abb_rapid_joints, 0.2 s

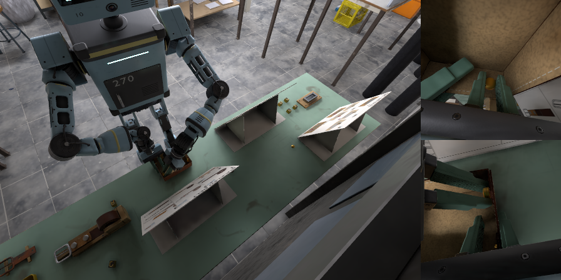R joints 80 23 -118 111 12 -77 -73, 414 -67 818, 66 6 -75, 13 -99 4, 24. L joints 67 21 -85 85 71 -40 -27, 455 -55 831, 13 -65 -75, 99 10 8, 17. Torso joints 500. Base. Camera 928 -102 1795, -46 30 -83, 50 86 3
T_ROB_R: MoveAbsJ [79.9,22.5,-117.7,111.4,12.5,-76.8,-73.1], vmax, fine, tool0;
T_ROB_R: g_MoveTo 23.8;
T_ROB_L: MoveAbsJ [66.9,20.7,-85.4,85.0,71.1,-39.8,-26.8], vmax, fine, tool0;
T_ROB_L: g_MoveTo 16.9;
Set_torso [499.7];
Set_base [0.0,0.0,0.0];

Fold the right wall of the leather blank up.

T_ROB_R: MoveAbsJ [79.7,22.0,-118.2,110.1,13.7,-75.7,-74.3], vmax, fine, tool0;
T_ROB_R: g_MoveTo 20.5;
T_ROB_L: MoveAbsJ [67.1,19.1,-85.2,83.8,70.8,-39.5,-26.4], vmax, fine, tool0;
T_ROB_L: g_MoveTo 0.0;
Set_torso [498.7];
Set_base [-0.1,0.1,0.0];
